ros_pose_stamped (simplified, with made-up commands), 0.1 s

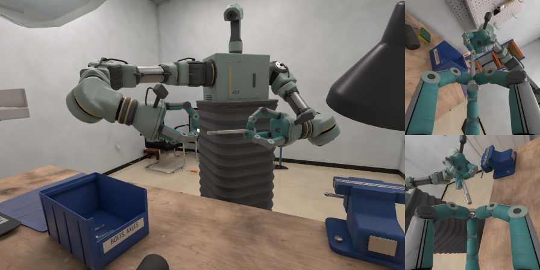R 467 -349 260, 8 93 -36, 23 -37 -90, 12, tips 0 -14 132, 12 7 132, -12 7 132. L 478 -217 254, -9 -100 3, 0 3 100, 4, tips 0 11 132, 9 -5 132, -8 -5 132. Camera 933 -500 354, -92 33 -20, 34 94 -3
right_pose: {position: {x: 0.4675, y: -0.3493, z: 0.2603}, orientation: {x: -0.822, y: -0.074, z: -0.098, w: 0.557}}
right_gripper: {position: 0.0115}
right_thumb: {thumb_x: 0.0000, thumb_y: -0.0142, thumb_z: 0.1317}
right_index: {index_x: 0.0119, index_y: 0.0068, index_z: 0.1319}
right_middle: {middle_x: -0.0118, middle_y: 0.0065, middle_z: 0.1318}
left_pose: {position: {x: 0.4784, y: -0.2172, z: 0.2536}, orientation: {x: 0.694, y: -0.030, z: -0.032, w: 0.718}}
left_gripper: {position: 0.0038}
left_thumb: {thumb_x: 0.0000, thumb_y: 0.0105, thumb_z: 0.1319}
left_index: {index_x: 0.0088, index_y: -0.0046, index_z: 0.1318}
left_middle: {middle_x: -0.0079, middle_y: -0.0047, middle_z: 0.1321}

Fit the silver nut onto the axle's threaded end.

right_pose: {position: {x: 0.4672, y: -0.3418, z: 0.2612}, orientation: {x: -0.821, y: -0.074, z: -0.100, w: 0.557}}
right_gripper: {position: 0.0000}
right_thumb: {thumb_x: 0.0000, thumb_y: -0.0081, thumb_z: 0.1277}
right_index: {index_x: 0.0029, index_y: 0.0010, index_z: 0.1256}
right_middle: {middle_x: -0.0028, middle_y: 0.0016, middle_z: 0.1249}
left_pose: {position: {x: 0.4768, y: -0.2171, z: 0.2548}, orientation: {x: 0.694, y: -0.030, z: -0.031, w: 0.718}}
left_gripper: {position: 0.0058}
left_thumb: {thumb_x: 0.0000, thumb_y: -0.0053, thumb_z: 0.1193}
left_index: {index_x: -0.0115, index_y: 0.0075, index_z: 0.1120}
left_middle: {middle_x: 0.0127, middle_y: 0.0080, middle_z: 0.1117}
